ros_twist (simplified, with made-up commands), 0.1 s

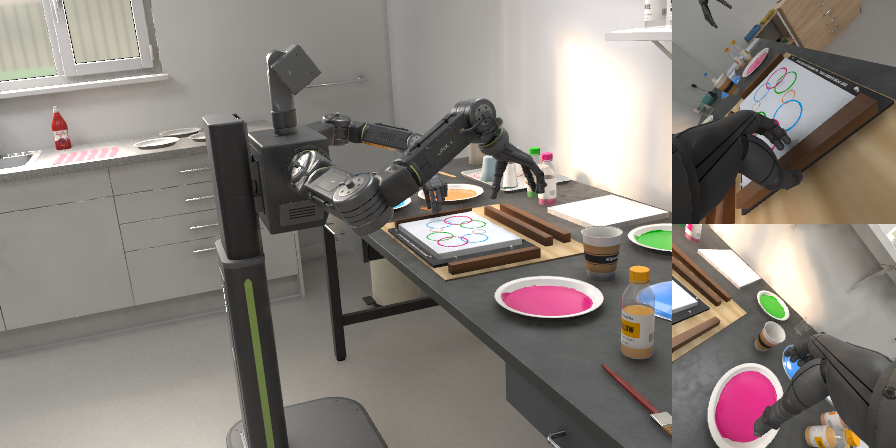R 443 -470 252, 0 0 -100, 100 0 0, 81, tips 13 -10 103, 18 89 104, 3 90 105, -11 90 102, -24 88 86. L 501 130 59, 1 1 -100, -1 100 1, 35, tips 13 -16 105, 20 -64 105, 6 -64 106, -9 -34 56, -18 -33 49. Base. Camera -274 -1739 645, 23 93 -29, 96 -27 -9

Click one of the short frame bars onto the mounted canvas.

right_twist: {linear: {x: -0.001, y: 0.005, z: 0.002}, angular: {x: 0.00, y: 0.00, z: 0.00}}
right_gripper: {position: 0.081}
right_thumb: {thumb_x: 0.000, thumb_y: 0.000, thumb_z: 0.000}
right_index: {index_x: 0.000, index_y: 0.000, index_z: 0.000}
right_middle: {middle_x: 0.000, middle_y: 0.000, middle_z: 0.000}
right_ring: {ring_x: 0.000, ring_y: 0.000, ring_z: 0.000}
right_little: {little_x: 0.000, little_y: 0.000, little_z: 0.000}
left_twist: {linear: {x: 0.003, y: 0.015, z: -0.040}, angular: {x: 0.00, y: 0.00, z: 0.00}}
left_gripper: {position: 0.035}
left_thumb: {thumb_x: 0.000, thumb_y: 0.000, thumb_z: 0.000}
left_index: {index_x: 0.000, index_y: 0.000, index_z: 0.000}
left_middle: {middle_x: 0.000, middle_y: 0.000, middle_z: 0.000}
left_ring: {ring_x: 0.000, ring_y: 0.000, ring_z: 0.000}
left_little: {little_x: 0.000, little_y: 0.000, little_z: 0.000}
cmd_vel: {linear: {x: 0.000, y: 0.000}, angular: {z: 0.00}}
